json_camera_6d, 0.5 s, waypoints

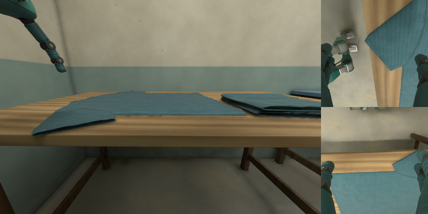R -32 -193 74, 0 97 26, -100 0 0, 126, tips 0 -75 146, 12 74 147, -12 74 147. L -279 -90 220, 4 97 24, 16 -24 96, 126, tips 0 75 145, 12 -74 147, -12 -74 147. Base. Head 0 15. Camera 116, 0 -97 -26
{"right": {"position": [-0.032, -0.193, 0.074], "rotation": [0.002, 0.258, -0.966, -1.000, 0.001, -0.002], "gripper": 0.126, "thumb": [0.000, -0.075, 0.146], "index": [0.012, 0.074, 0.147], "middle": [-0.012, 0.074, 0.147]}, "left": {"position": [-0.279, -0.090, 0.220], "rotation": [-0.986, 0.003, 0.166, 0.160, -0.239, 0.958], "gripper": 0.126, "thumb": [0.000, 0.075, 0.145], "index": [0.012, -0.074, 0.147], "middle": [-0.012, -0.074, 0.147]}, "base": [0.000, 0.000, 0.000], "head": [-0.002, 0.260]}

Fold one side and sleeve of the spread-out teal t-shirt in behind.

{"right": {"position": [-0.032, -0.193, 0.073], "rotation": [0.002, 0.258, -0.966, -1.000, 0.000, -0.002], "gripper": 0.126, "thumb": [0.000, -0.075, 0.146], "index": [0.012, 0.074, 0.147], "middle": [-0.012, 0.074, 0.147]}, "left": {"position": [-0.257, -0.086, 0.227], "rotation": [-1.000, -0.002, 0.006, 0.006, -0.258, 0.966], "gripper": 0.126, "thumb": [0.000, 0.075, 0.145], "index": [0.012, -0.074, 0.147], "middle": [-0.012, -0.074, 0.147]}, "base": [0.000, 0.000, 0.001], "head": [-0.005, 0.260]}
